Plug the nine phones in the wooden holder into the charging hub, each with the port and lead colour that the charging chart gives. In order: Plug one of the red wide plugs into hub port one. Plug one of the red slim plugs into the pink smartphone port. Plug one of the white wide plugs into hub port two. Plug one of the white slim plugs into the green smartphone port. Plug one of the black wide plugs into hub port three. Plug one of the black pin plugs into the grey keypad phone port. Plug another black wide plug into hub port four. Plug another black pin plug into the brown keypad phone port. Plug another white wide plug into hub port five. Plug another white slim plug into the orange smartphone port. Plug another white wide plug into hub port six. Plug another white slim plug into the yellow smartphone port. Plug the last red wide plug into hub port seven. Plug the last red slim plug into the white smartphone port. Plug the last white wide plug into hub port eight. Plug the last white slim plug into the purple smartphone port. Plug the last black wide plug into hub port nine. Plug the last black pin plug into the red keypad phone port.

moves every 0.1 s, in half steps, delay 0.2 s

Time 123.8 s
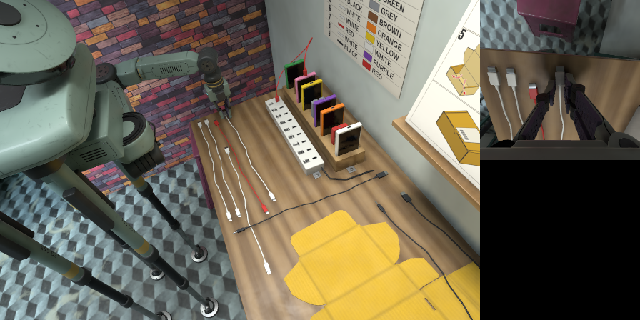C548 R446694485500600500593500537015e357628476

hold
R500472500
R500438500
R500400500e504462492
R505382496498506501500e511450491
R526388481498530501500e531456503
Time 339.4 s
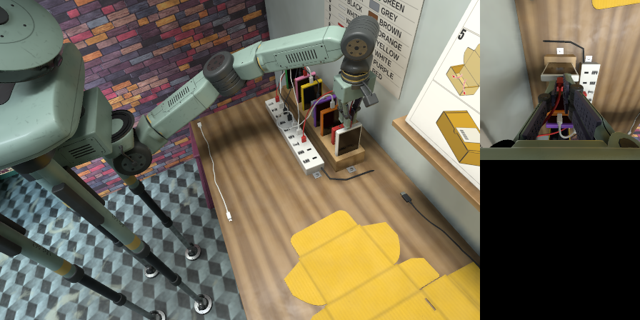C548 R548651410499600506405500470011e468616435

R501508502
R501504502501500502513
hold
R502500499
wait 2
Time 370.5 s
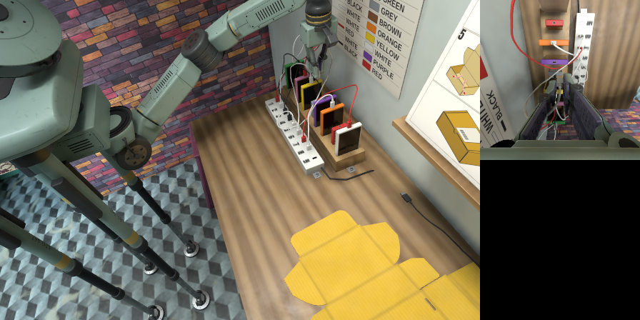C548 R536635446498600503405499470011e454608453

R503556497
R500534497
R500512497500500500500
hold
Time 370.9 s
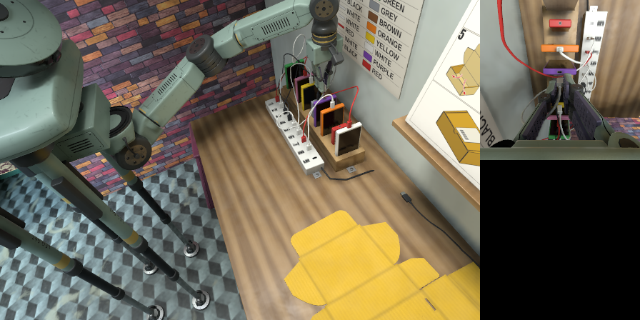C548 R537647445499600504405501470011e453614458

R500500500
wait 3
R502502499
R503506497
R503508495
R503508495498500501500
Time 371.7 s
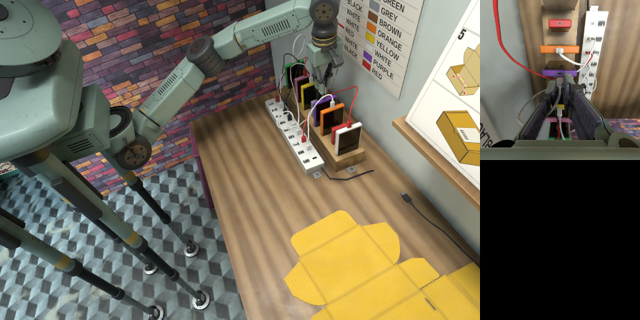C548 R537647445499600504405501470011e453614458

R502508496
R502510499
R502510499
R500510500
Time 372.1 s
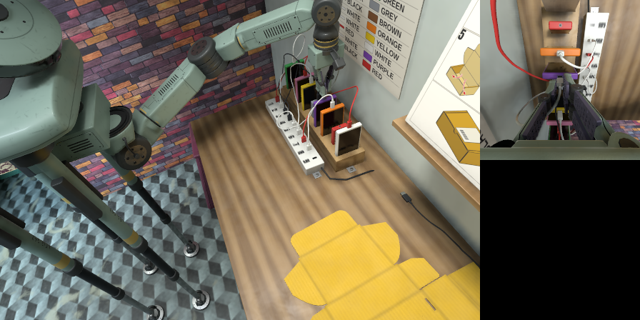C548 R538649444499600503405500470011e454615458

R500510500
R500514500
R500516500
R500520500
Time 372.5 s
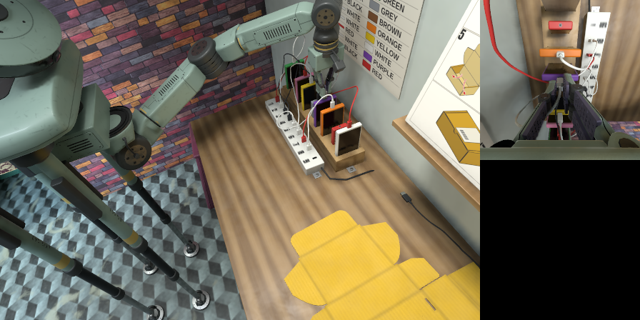C548 R538650444499600503405500470011e454616458

R501520502
hold
hold
hold
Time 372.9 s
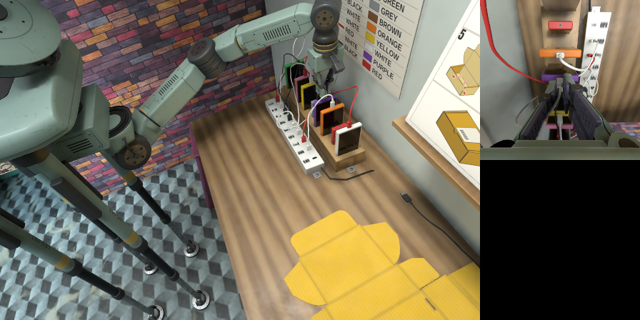C548 R538651444499600503405500470011e453616459

R500506500
R500502500498500501513
hold
hold
hold
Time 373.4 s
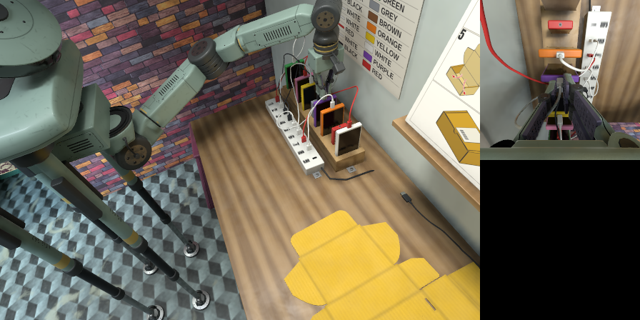C548 R538651444499600503405500470014e454616459

hold
hold
hold
hold
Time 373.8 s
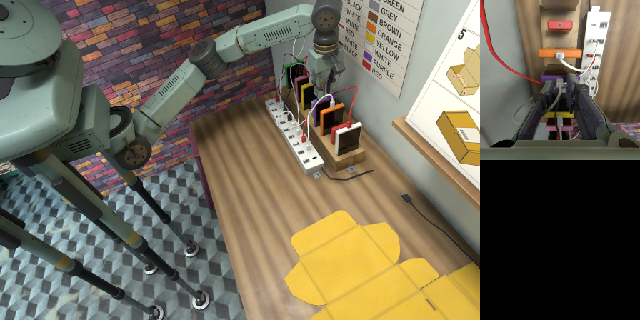C548 R538652444499600503405500470024e454616459

hold
R500472500
R499442498499500498500
R489410493496500498500
R474400491496500498500
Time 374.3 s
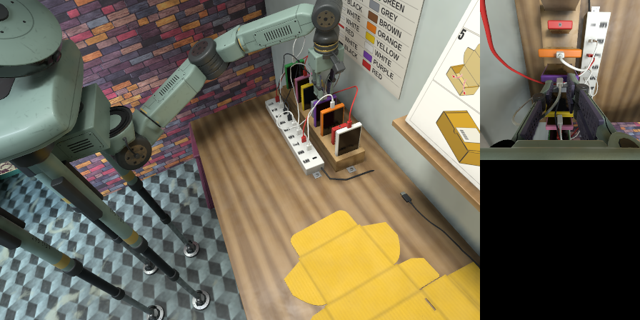C548 R538648444499600502405500470024e454614457

R441434480
R410484471
R388514464
R378522459
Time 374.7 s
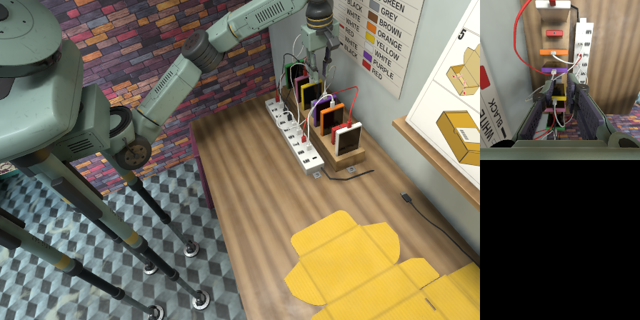C548 R529632441500600501405500470024e446607462

R372526457
R369528457
R373528458
R374526457
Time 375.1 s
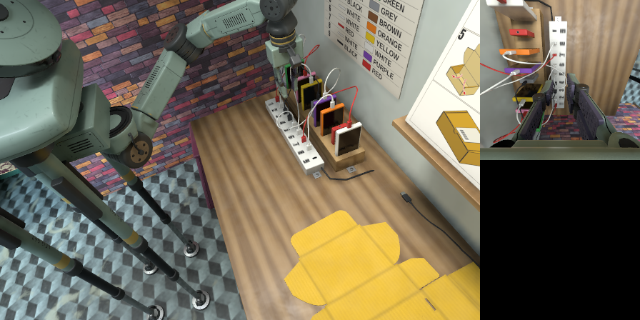C548 R504637433501600501405502470024e429608477

R392522463
R420518474
R456512485
R481506493
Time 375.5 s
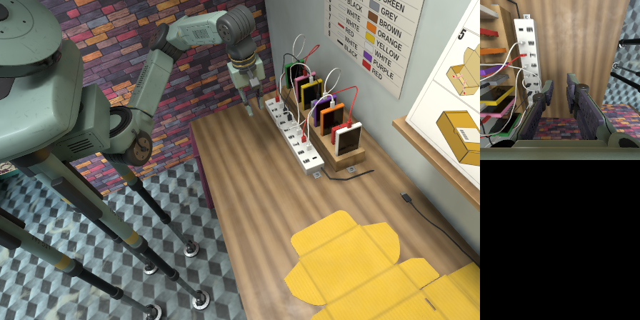C548 R480641425501600501405502470024e417610484

hold
hold
hold
B500498500
